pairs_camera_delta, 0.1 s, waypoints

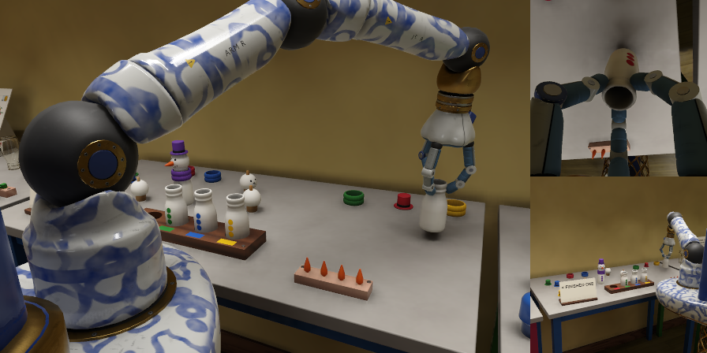R 332 16 802, -2 91 40, 25 40 -88, 28, tips 0 -21 146, 19 11 146, -20 12 146. Base. Camera 392, -4 -95 -31

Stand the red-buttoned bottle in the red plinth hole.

position x=+0 y=+1 z=+0 rotation rx=-0.5 ry=-0.1 rz=+0.0 grip=-15 thumb thumb_x=+0 thumb_y=+20 thumb_z=-10 index index_x=-25 index_y=-14 index_z=-16 middle middle_x=+25 middle_y=-15 middle_z=-15 | base forward=+0 left=+0 turn_left=+0.0
